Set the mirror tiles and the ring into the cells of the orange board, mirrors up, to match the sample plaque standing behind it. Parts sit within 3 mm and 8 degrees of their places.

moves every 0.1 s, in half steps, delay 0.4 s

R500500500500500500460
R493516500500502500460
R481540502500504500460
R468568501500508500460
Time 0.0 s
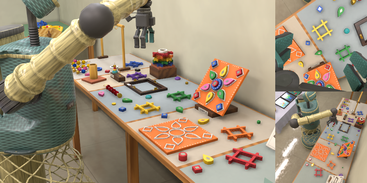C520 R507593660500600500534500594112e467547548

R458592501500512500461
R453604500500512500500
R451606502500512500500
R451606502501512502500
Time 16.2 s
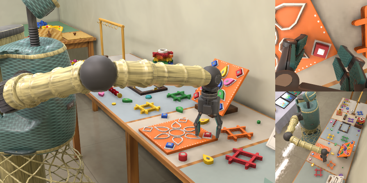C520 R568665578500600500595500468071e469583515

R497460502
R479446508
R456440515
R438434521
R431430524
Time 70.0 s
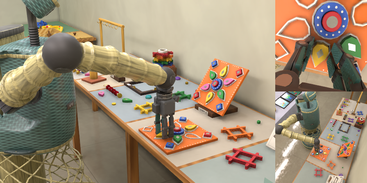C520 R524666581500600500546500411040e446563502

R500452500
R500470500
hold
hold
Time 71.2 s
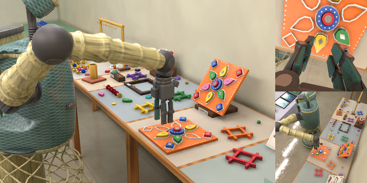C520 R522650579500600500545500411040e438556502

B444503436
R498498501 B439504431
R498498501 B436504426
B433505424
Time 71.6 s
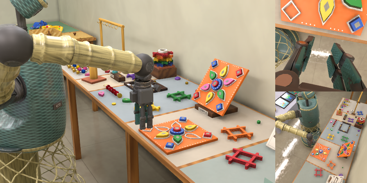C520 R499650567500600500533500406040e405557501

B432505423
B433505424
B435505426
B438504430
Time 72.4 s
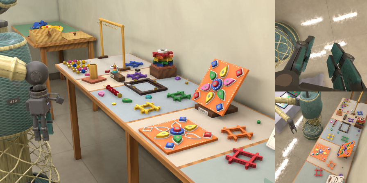C520 R404649549500600500489500401040e291557531

R504500499 B471502467
B479501477
B488501489
R506502501 B496501497
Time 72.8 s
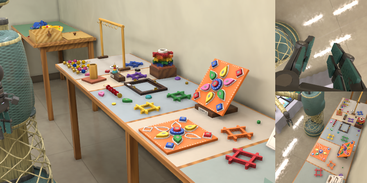C520 R364649555500600500471500404040e250557558

B500501504
B501501511
B501501519
B501501528
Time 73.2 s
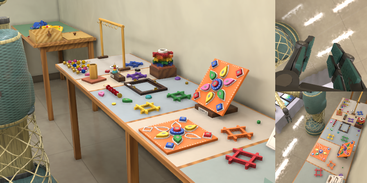C520 R349649560500600500464500407040e235557571

R503500500 B500501536
R504500502500498500500 B500501542
B500501550
B500501556
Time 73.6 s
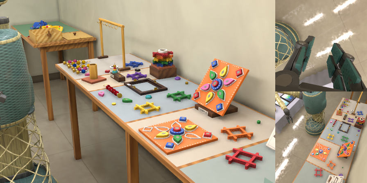C520 R355649562500600500467500406040e241557569

B500501562
B500501566
B500501570
R503500500 B499501574
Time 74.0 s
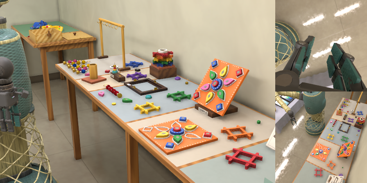C520 R375649571500600500480500402040e261557563

B499501578
B499501580
B499501582
B499501582
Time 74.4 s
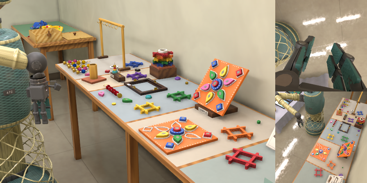C520 R403649589500600500500500400040e293557558

R500498503 B500501582
B500501581
B499501580
B498501578
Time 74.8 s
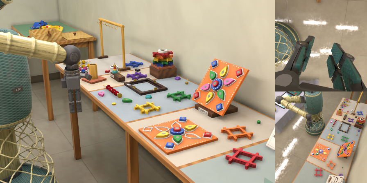C520 R431649618500600500525500403040e332557562

B499501576
B499501572
B499501567
B499502562
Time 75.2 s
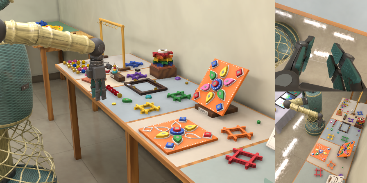C520 R452649654500600500548500412040e370557575

B499502557
R499500498 B499502551
B499502545
B499502537
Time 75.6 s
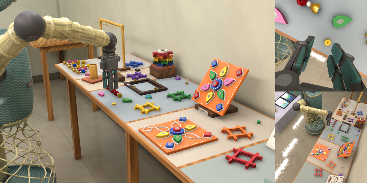C520 R462649689500600500566500425040e400557594

R502500499 B499502530
B499502523
R499500498 B498502516
R499500498 B498502508
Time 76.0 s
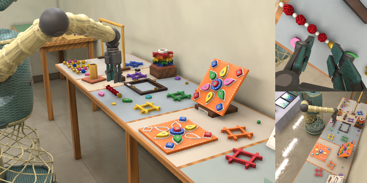C520 R465649715500600500577500437040e418556611

hold
hold
R500500500
hold
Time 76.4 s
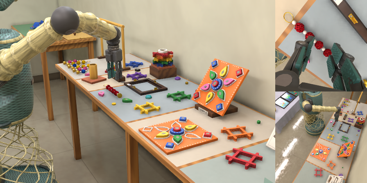C520 R465649727500600500582500442040e426557620

hold
hold
B502500500
B511500500
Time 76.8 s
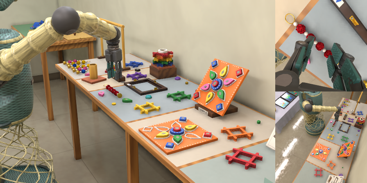C520 R464649728500600500582500443040e426557620

B523500499
B531500493
B528499489
B515499489
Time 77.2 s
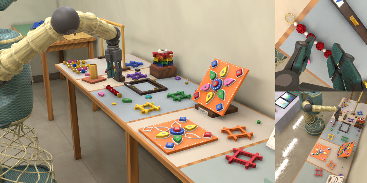C520 R464649728500600500582500443040e426557621

hold
hold
hold
hold
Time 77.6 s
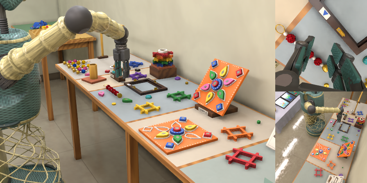C520 R476650732500600500583500444040e439557624

hold
hold
hold
hold
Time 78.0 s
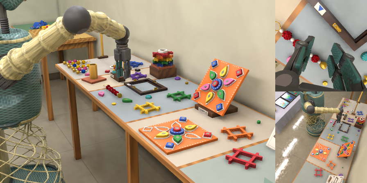C520 R477649729500600500582500443040e438557622

hold
R490494530500498500500 B500500500
R480490560500494500500
R471486592500490500500
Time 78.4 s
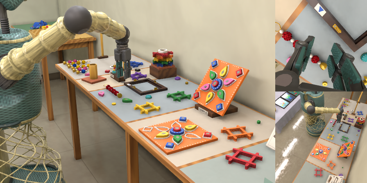C520 R477649730500600500582500443040e438557622

R464482612500490500500
R460480620500488500500
R458478621500488500500
R462478619500488500500
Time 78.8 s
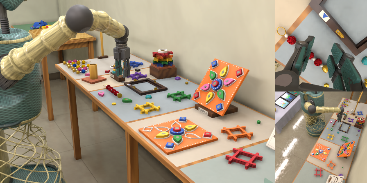C520 R475648736500600500583500445040e440555628

R462480619502488499500
R460480620502488499500
R460482620501488502500
R460492620501488502500
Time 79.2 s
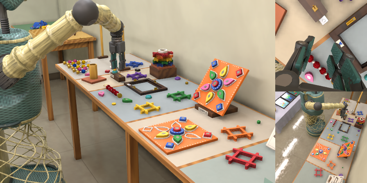C520 R467644761500600499588500452040e443552650

R462506619502490499500
R464526615502490499500
R464542609502488499500
R470564593503488500500
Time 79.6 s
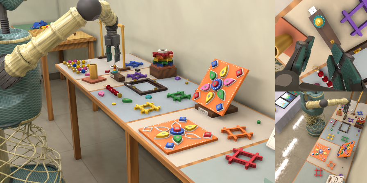C520 R458639788500600499592500460040e444551674

R477574572503490500500
R482568556502492499500
R486556545502494499500
R492542529502496499500
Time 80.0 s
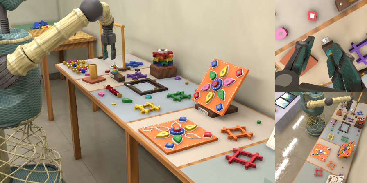C520 R450644814500600499595500468040e443556699

R497526512
R498512504500498500500
hold
hold
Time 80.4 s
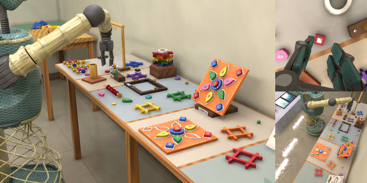C520 R445658827500600499597500474040e443566713

hold
hold
hold
R498516497500498500500
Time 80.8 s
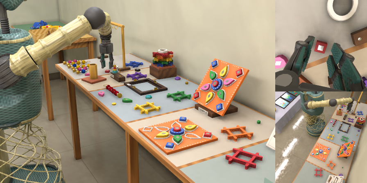C520 R445662829500600499597500476040e443568716

R498530494500496500500e503506500
R499530496
R500520500
R500510500
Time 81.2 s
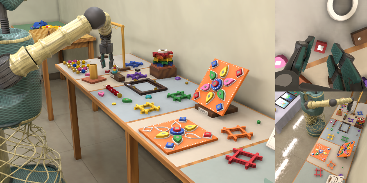C520 R445662829500600500597500476040e443568716

R500504500
hold
hold
R500500500500500500480
